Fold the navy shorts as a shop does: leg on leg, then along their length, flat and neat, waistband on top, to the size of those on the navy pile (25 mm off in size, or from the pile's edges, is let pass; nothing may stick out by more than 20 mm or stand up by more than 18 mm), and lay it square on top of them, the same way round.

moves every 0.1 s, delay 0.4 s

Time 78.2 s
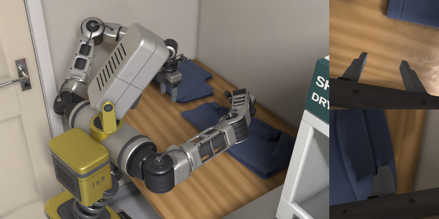C536 R592766591532582547546443568000e556704498 L506737587500600500555500416065e435667591

R480500517502497499500
R482500516502496499500
R483499516502496499500
R484499515502497499500
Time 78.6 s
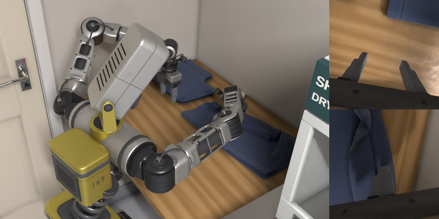C536 R582766600529581551541441570000e551706503 L506737587500600500555500416065e435667591

R485500515502497499500
R486500517503497498500
R488499518504498498500
R491497515505499499500
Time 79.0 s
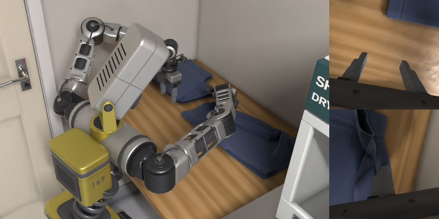C536 R575766606528579554537439570000e547707507 L506737587500600500555500416065e435667591

R495496510504500500500
R498492504502504503500
R501487498501509506500
R504481492500512507500
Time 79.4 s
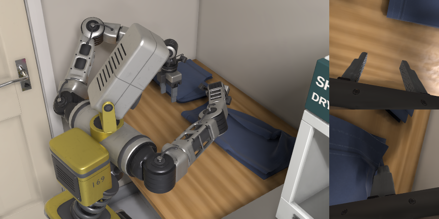C536 R568766615527576559532435569000e541710512 L506737587500600500555500416065e435667591

R506476487499512508500
R508471481500512508500
R509470479500511508500
R507481486500507505500
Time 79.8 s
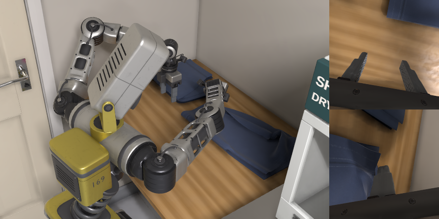C536 R566762617528574561539433564000e539709513 L506737587500600500555500416065e435667591

R502494495
hold
hold
hold
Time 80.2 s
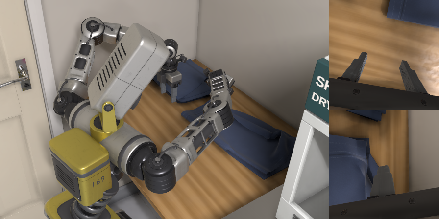C536 R570750609530578555557439555000e545698508 L506737587500600500555500416065e435667591

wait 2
R501500497500503502510
R501500494500506503521
R502500493501508504500
R501500492501509505511
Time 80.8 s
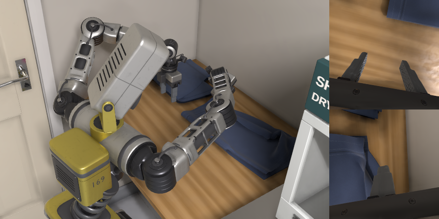C536 R570749608529578555559440554000e546697507 L506737587500600500555500416065e435667591

R502500491501511505500e502493496
R502500491501511505511e501491496
R502500490502512506500
R502501489502513507511
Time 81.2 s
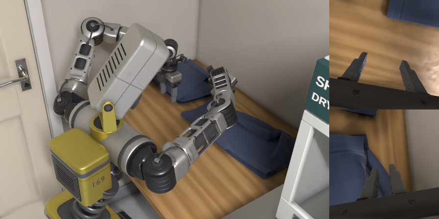C536 R571749606530579553566442549021e547696505 L506737587500600500555500416065e435667591

R503502489501513507500
R503501489501513507512
R503502488502514507500
R504502487502515507511
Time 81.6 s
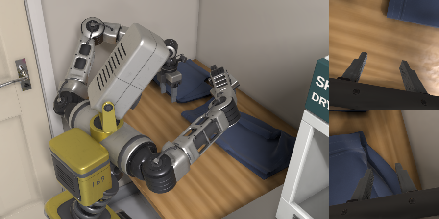C536 R572749602533581549578447535043e549693503 L506737587500600500555500416065e435667591

R504502488502515508500
R505502488502515508511
R505503487502515508500
R505503487502516508511
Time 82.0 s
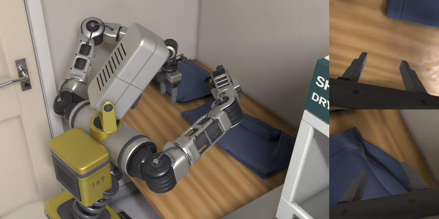C536 R573750596534583544588456516066e550691501 L506737587500600500555500416065e435667591

R505503488501516508500
R505503488501516508511
R506504488502516509500
R506504487502516508500
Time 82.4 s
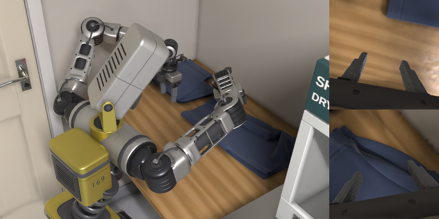C536 R575751591533586540594467493088e553690498 L506737587500600500555500416065e435667591

R506505487502516507500
R508506487501515507500
R509509486500515506500
R509511486501515506500
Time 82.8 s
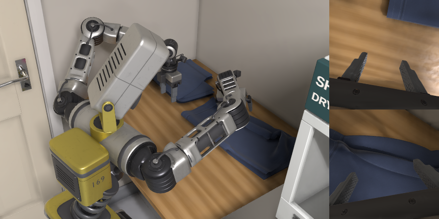C536 R577752586532589534593478472110e554690496 L506737587500600500555500416065e435667591

R508511487501514506500
R507512489501513505500
R505512492500513505500
R504511495500512505500
